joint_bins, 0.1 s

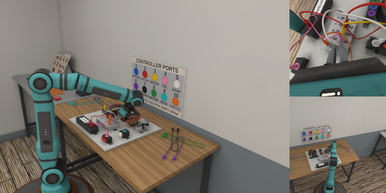R joints 34 -5 114 23 105 34, 447 -163 79, -23 62 -75, 93 36 0, 12. Base. Camera -463 -1189 725, 72 61 -33, 66 -75 3

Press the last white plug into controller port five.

128 128 129 128 127 128 0 128 128 128
